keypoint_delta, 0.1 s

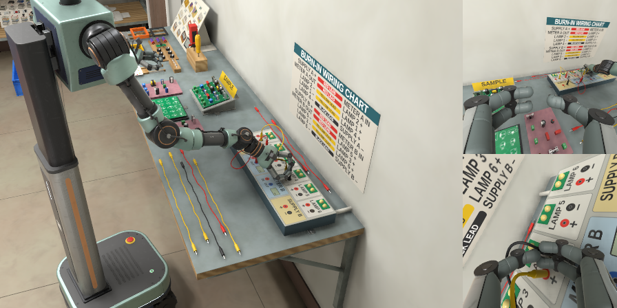R 227 1118 1416, 81 57 -14, -52 57 -64, 0, tips 0 -8 128, 12 7 130, -12 2 128. L -294 874 1846, 94 33 -1, -1 0 -100, 18, tips 0 18 130, 12 -17 130, -12 -17 130. Base. Camera 1197, 0 59 81, 100 0 0

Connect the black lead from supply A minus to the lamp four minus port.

R499500500511489513491511488t500488502i500512501m500514503 L499500500500500495501500504t500501499i500500500m500500500 B500500500
